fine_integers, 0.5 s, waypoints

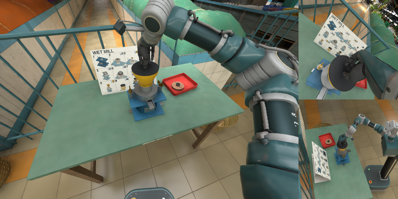R 584 -11 317, 0 0 -100, 97 24 0, 19, tips 15 28 124, 21 61 125, 4 64 126, -12 56 122, -28 58 110. Base. Head -3 47. Camera 133 -7 572, 67 -4 -74, -6 -100 0
58418,-1062,31673,19332,24731,63,1947,1543,2820,12445,2144,6139,12514,384,6395,12592,-1243,5617,12182,-2771,5845,10953,0,0,0,-604,8279

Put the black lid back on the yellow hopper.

58266,-1180,33950,19327,24736,68,3747,1537,1804,12447,2146,7435,12520,386,7601,12506,-1244,7084,12180,-2876,7415,10953,0,-15,-2,-618,8274
